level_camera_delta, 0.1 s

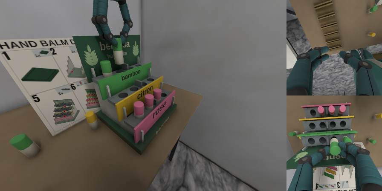R -77 16 322, -2 100 -3, -63 -3 -78, 19, tips 0 -18 145, 12 17 146, -12 19 146. L -427 -49 -148, -1 100 0, 85 1 52, 26, tips 0 22 145, 12 -21 146, -12 -21 147. Base. Head -30 33. Camera 292, 0 55 84, 100 0 0

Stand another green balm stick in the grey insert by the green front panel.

R499512501500499501485t500509496i500492497m500491497 L500500500500500500501t500500500i500500500m500499500
